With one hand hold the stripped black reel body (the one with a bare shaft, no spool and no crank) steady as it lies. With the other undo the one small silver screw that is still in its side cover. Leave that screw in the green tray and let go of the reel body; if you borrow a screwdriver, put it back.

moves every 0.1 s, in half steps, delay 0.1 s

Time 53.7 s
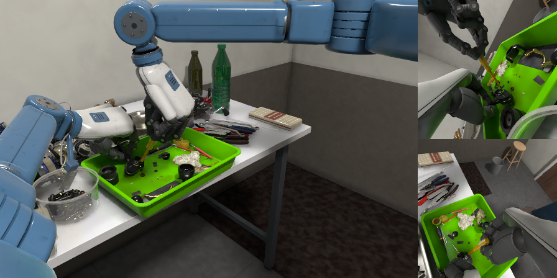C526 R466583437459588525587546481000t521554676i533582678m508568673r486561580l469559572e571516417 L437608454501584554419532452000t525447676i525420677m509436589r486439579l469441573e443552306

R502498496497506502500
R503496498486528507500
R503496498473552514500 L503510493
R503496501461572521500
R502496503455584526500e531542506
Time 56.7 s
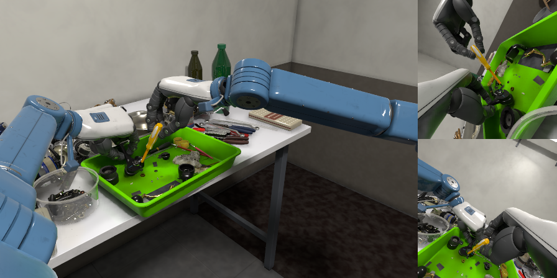C526 R467582439454586523447453571000t522553676i533581678m508567673r486561580l469559572e620575401 L437608454501584554419532452000t525447676i525420678m509436589r486439579l469441573e443553306

R500502490461592521500 L500510493
R501504487461592521500e353576440 Lt505477491
R498506487460592520500e346558440 L501510494
R498504489464582518500e355536446
R498502489470566513500e378518455
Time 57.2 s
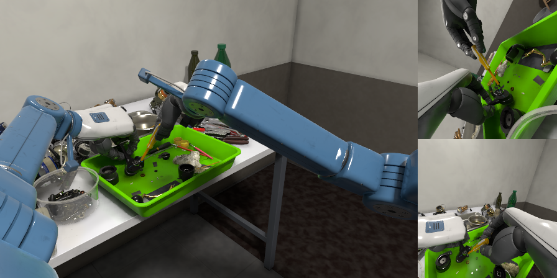C526 R468583437453584527521481596000t522553676i533581678m508566673r486561580l469559572e594592389 L437608454502584554419532452000t525446676i525420678m509436589r486439579l469441573e443552306

R497502492477552509500e404506466 L504508495
R497502495480540506500e423498475
R497500495488526503500
hold
R501498497 L501508494
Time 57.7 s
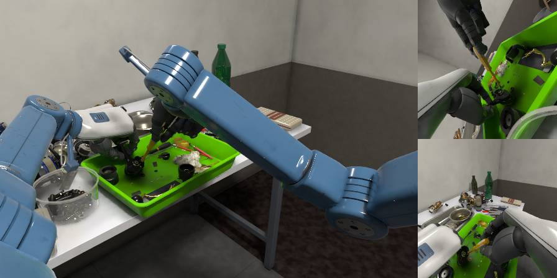C526 R468584436455585529556501583000t522553676i533581678m508566673r486561580l469559572e572595379 L437608454501584554419532452000t525446676i525420677m509436589r486439579l469441573e443553306

R502498499501500497500
hold
hold
hold
R499498498
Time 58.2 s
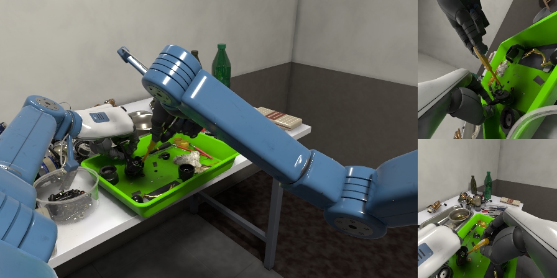C526 R468584436456585529556500583000t522553676i533581678m508566673r486561580l469559572e571595380 L437608454502584554419532452000t525446676i525420678m509436589r486439579l469441573e443552306

R496504501
R494510502
R494512502
R494510502
R493514500
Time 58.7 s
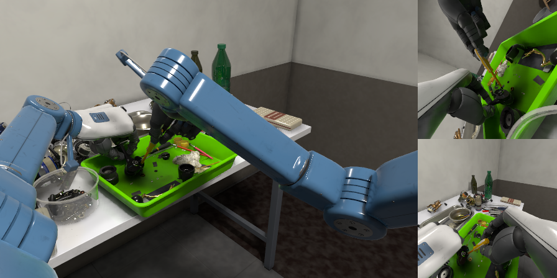C526 R467586437456585530556500583000t522553676i533581678m508566673r486561580l469559572e571595379 L437608454501584554419532452000t525446676i525420678m509436589r486439579l469441573e443552306

R493516500
R496512501 L503510493
Rt506520493
hold
hold
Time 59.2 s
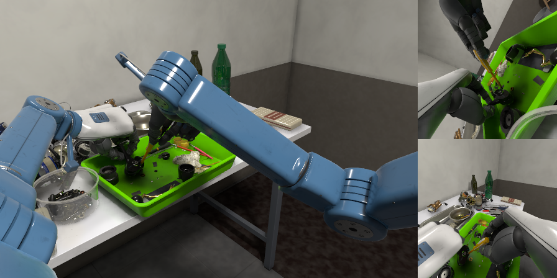C526 R466587437456585530556500583000t524553676i533581678m508565672r486561580l469559572e571596379 L437608454501584554419532452000t524446676i525420678m509436589r486439579l469441573e443553306

hold
R497506499
Rt504520493
R496508498
hold
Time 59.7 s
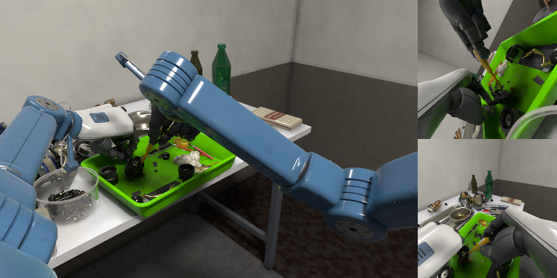C526 R466587437456585530556500583000t523553676i533581678m508565672r486561580l469559572e571596379 L437608454501584554419532452000t524446676i525420678m509436589r486439579l469441573e443553306

R497508499502496499500
R498508501505488497500
R498510501510478493500
R497510499513472491500
R497508499515468490500
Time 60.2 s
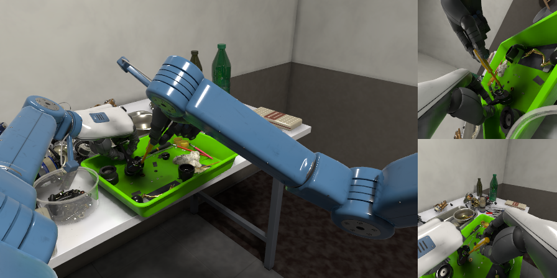C526 R466587438456585530546493588000t523553676i533581678m508565672r486561580l469559572e575596380 L437608454501584554419532452000t524446676i525420678m509436589r486439579l469441573e443553306

R497508502515466490500
R498508504515464490500
R499510503516464492500
R497508502515466490500
R496508501515466490500
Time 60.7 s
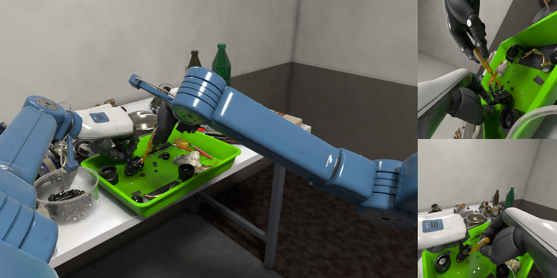C526 R466586438455585528513475596000t523553676i533581678m508565672r486561580l469559572e592594387 L437608454501584554419532452000t524447676i525420678m509436589r486439579l469441573e443553306

R493508500515466490500 Lt504477492
R497508502513466491500
R498508504513464491500
R498508504513464491500 L501510494
R493508500515466490500
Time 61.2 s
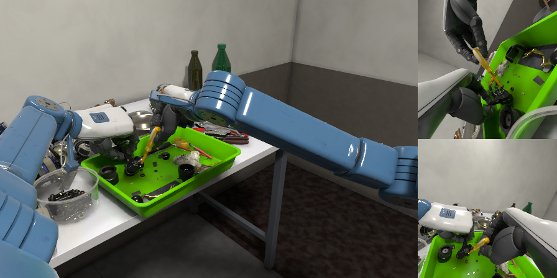C526 R466586439455585526480462590000t523553676i533581678m508565672r486561580l469559572e605588393 L437608454501584554419532452000t524447676i525420677m509436589r486439579l469441573e443552306

R493508500515466490500
R497508502513464491500
R497508502513464491500
R497508502513466491500
R496510501514466493500t504519494
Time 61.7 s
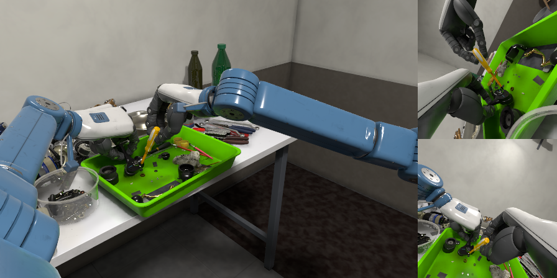C526 R465585440455586524450454573000t523553676i533581678m508565672r486561580l469559572e616579399 L437608454501584554419532452000t524446676i525420678m509436589r486439579l469441573e443552306

R497510502514464493500
R498510501514464493500
R498510501514466493500
R497508502512466492500
R495508503512466492500
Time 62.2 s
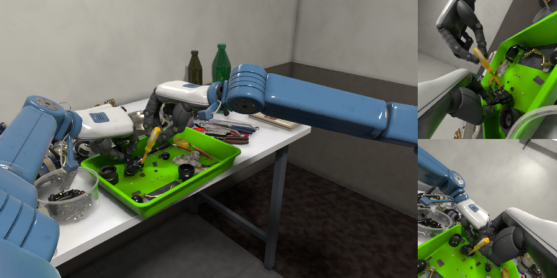C526 R465585440455586522429450549000t522553676i533581678m508565672r486561580l469559572e623570404 L437608454501584554419532452000t524447676i525420678m509436589r486439579l469441573e443552306

R498508504513466494500
R500510500513468494500
R497508499513470494500
R494506499512472492500
R497508502510474493500
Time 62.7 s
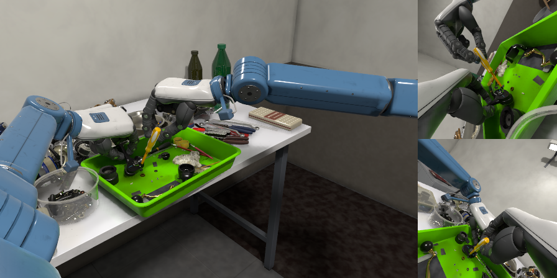C526 R464585440455587520414452517000t522553676i533581678m508565672r486561580l469559572e627552412 L437608454501584554419532452000t524446676i525420678m509436589r486439579l469441573e443552306

R498508501508476494500
R497508499508478494500
R497508499508478494500
R497510502508478494500
R498508501508478494500
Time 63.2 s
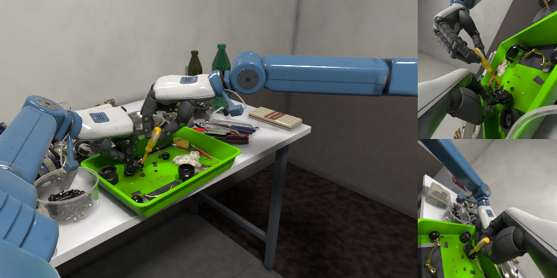C526 R464585441455587519411455496000t522553676i533581678m508565672r486561580l469559572e627543415 L437608454501584554419532452000t524446676i525420678m509436589r486439579l469441573e443552306

R496508498510478493500
R495510496510478493500
R494510499508478494500
R497510499508478494500
R496510498510478493500
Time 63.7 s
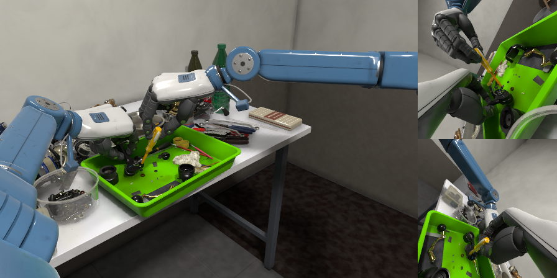C526 R464585441456588518412460474000t522553676i533581678m508565672r486561580l469559572e624540416 L437608454501584554419532452000t524446676i525420678m509436589r486439579l469441573e443552306

R493508497510478493500
R495508496510480493500
R496510498510480493500
R496510501508478494500
R494508499510476493500
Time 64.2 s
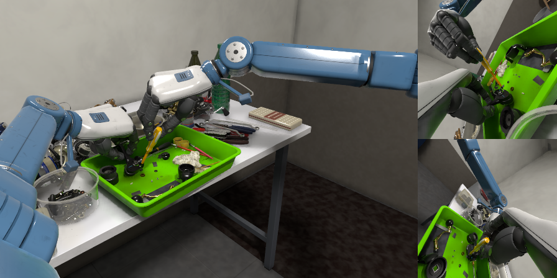C526 R464585441457588517417468454000t522553676i533581678m508565672r486561580l469559572e619542417 L437608454501584554419532452000t524446676i525420678m509436589r486439579l469441573e443553306

R496508498510476493500
R495510496512474492500
R494510499512472492500
R496510498514472493500
R498510497514470493500
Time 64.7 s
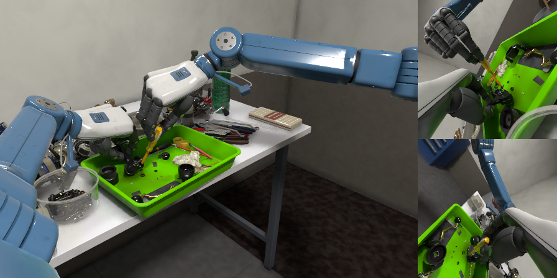C526 R463584441457589517431480430000t522553676i533581678m508565672r486561580l469559572e610542417 L437608454501584554419532452000t524447676i525420677m509436589r486439579l469441573e443553306

R497510495516468492500
R495510496516468492500
R497510495516468492500
R497510495518466490500
R497510495518468490500
